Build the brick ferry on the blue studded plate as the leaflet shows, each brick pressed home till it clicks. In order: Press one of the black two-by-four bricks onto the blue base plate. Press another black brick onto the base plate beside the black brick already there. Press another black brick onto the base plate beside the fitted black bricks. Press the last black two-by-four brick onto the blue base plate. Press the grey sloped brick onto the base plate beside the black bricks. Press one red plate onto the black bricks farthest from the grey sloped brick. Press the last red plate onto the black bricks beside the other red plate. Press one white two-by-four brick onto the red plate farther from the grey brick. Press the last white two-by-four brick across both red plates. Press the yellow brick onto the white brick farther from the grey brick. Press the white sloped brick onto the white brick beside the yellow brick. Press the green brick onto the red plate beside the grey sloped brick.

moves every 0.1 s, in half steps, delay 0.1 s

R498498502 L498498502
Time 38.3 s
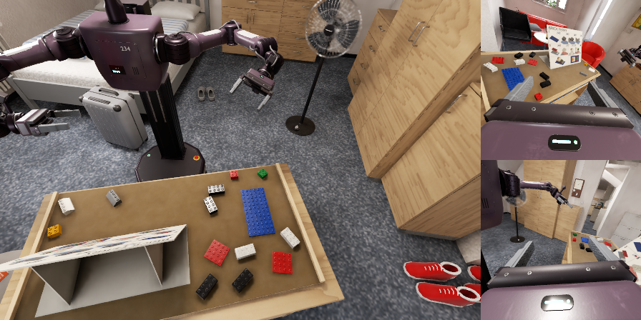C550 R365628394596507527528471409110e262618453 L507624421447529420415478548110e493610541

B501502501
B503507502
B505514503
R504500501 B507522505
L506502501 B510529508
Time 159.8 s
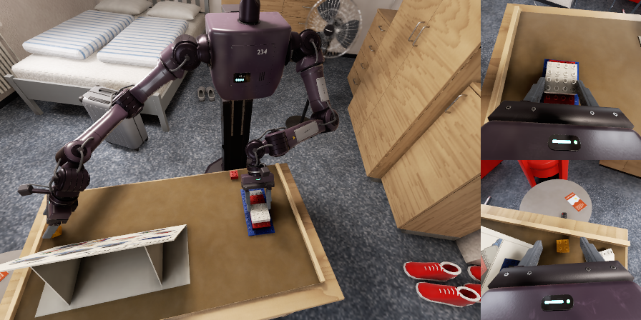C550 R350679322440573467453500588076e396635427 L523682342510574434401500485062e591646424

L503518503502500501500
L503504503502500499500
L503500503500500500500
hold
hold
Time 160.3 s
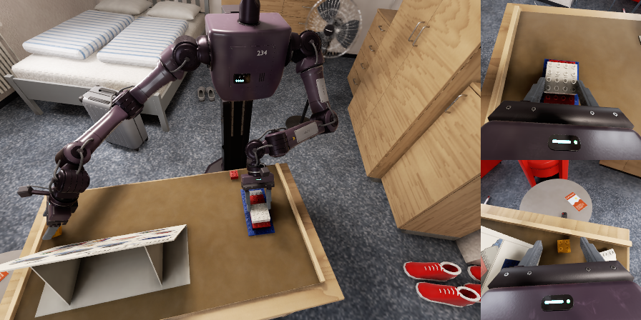C550 R350679321440573468453500588076e396635427 L523682342510574434401500485062e591647425

hold
R501496504500500500470 L503500503500500500514
hold
hold
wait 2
L501498502
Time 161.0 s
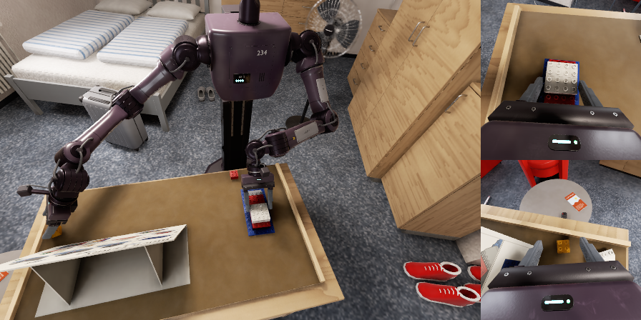C550 R349679322440573468453500588068e396635427 L523683342510574434401500485076e591646425

hold
hold
R501502502 L501494502
R494516502 L501480502
R489530503500502500500 L501466502
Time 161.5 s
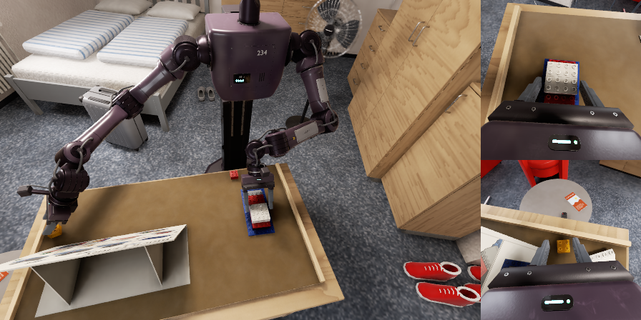C550 R349679322440573468453500588046e396635427 L523683342510574434401500485076e591646425

R490536503 L501458502
R494536502 L501456502
R499528502 L503466503
R501518504 L503478503
R503506503 L502488501
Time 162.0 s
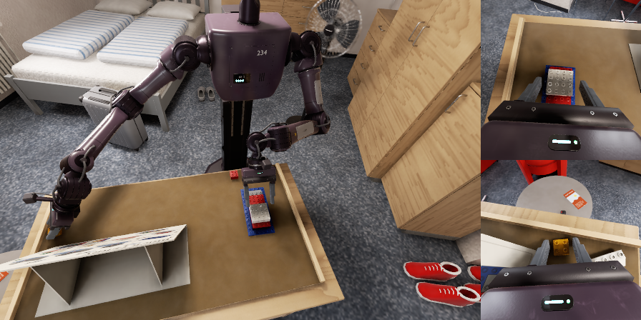C550 R347689322440573468453500588046e396635426 L523672342510574434401500485076e585651427

hold
hold
hold
R501498504500500500460
R501498504500500500460
R503498503500500500460
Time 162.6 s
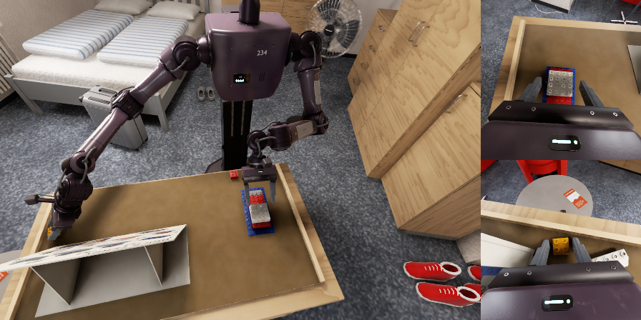C550 R347690322440573468453500588046e396635426 L523671342510574434401500485076e584652427

hold
R501496504500500500469
hold
R501492504 L505496503500502500500
R502474501 L516484499500512500500
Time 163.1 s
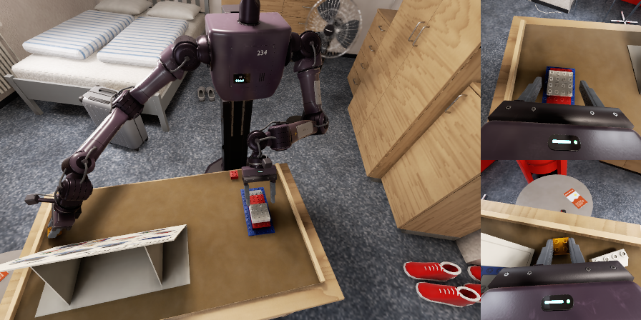C550 R347690322440573468453500588030e396635426 L523671342510574434401500485076e584652427

R507454504 L534474494500524500500
R534454517500494500500e498510521 L559474486502534501500e517514528
R566464526500486500500e501520539 L582480479502540501500e525508526
R595474532500480500500e504526549 L596486477502544499500e544492514
R613480535500478500500e511530549 L600492478502544499500e558478505
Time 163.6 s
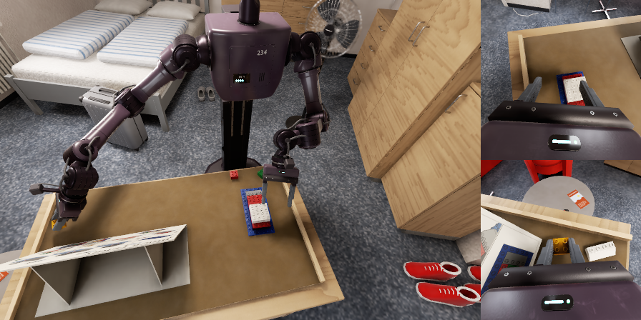C550 R354681324442573465449500586030e396637431 L535666338493575434400500510076e588654434

R621484534500476500500e515532543 L602498478502542499500e565468501
R622486532500476500500e521532533 L599500476502542499500e578450495
R624488529500476500500e527532525 L586502480502542499500e579438493
R625488525502474499500 L573504486500538500500e565438493
R626490522502474499500 L554510492501528502500e544452495
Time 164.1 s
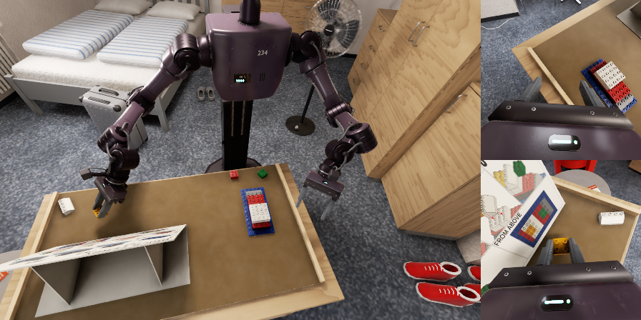C550 R390676333452573451429500570030e400645444 L564666331466576445415500553076e607643434

R628492522499476498500 L534514496501520502500
R627492520499476498500 L515514500500510500500
R628490516500474500500 L502508501
R627492514500474500500 L499504502
R627492512500476500500
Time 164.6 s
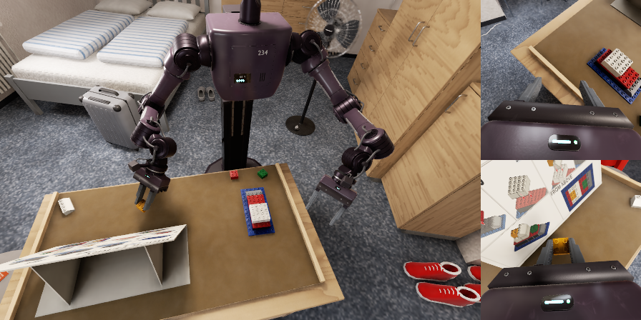C550 R425674338465573441414500551030e409653445 L570669330459576450422500563076e614637434

R628492509500476500500 L501500502
R628492507499474498500
R628494507501474498500
R627492505500476500500
R628492503500476500500
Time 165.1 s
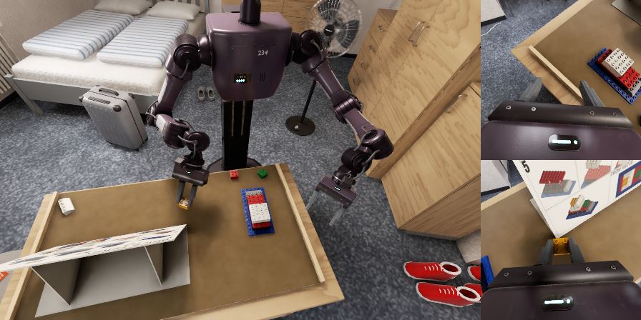C550 R461672340480573435404500530030e418658437 L570670330460576450422500563076e614637434

R627494499499474498500
R627496497499474498500
R626496495499474498500
R625498493500474500500
R623498492500476500500
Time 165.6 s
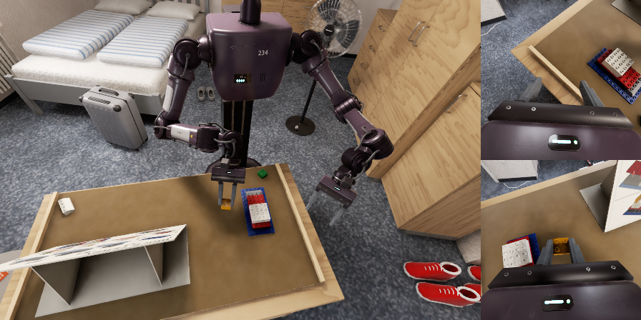C550 R497671339496573432400500506030e429658420 L571670330460576450422500563076e614637434

R612500491501476498500
R593502491501478498500
R566506490499482498500
R542508494499488498500
R520508496
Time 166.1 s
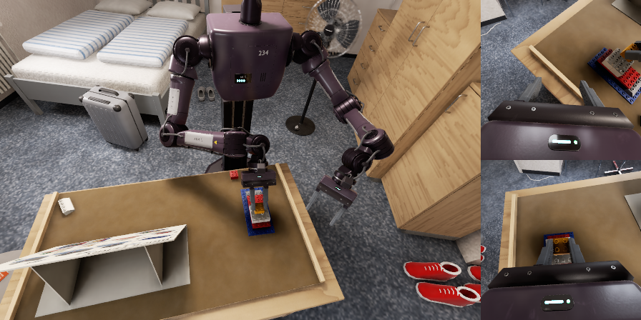C550 R523672336509573432401499487030e441652404 L571670330459576450422500563076e614637434

R504508501
hold
hold
hold
L499498502
hold
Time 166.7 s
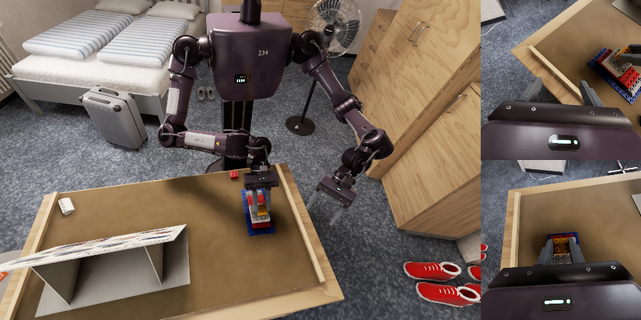C550 R524674336510573432401500486030e440650402 L571669330459576450422500563076e614637434

hold
hold
hold
R494500502 L494498502
hold
R496498501
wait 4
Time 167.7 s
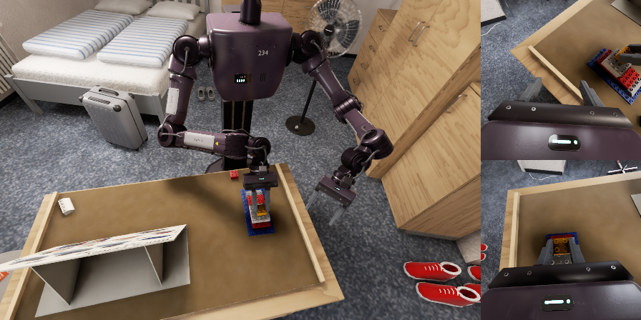C550 R524674336510573432401500486030e440650402 L570669330459576450422500563076e613637434

hold
R500504492
R499508484
R498508488
R499506498
R496504501
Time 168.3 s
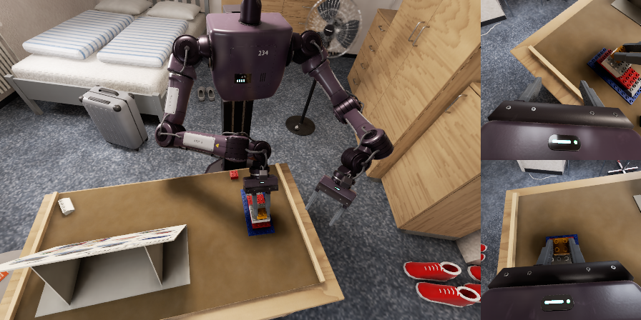C550 R524676333510573432401500486030e439648400 L570670330459576450422500563076e613637434

R497504503
R499508502502500499500
R498512501
R499516502
R499520502502500501500
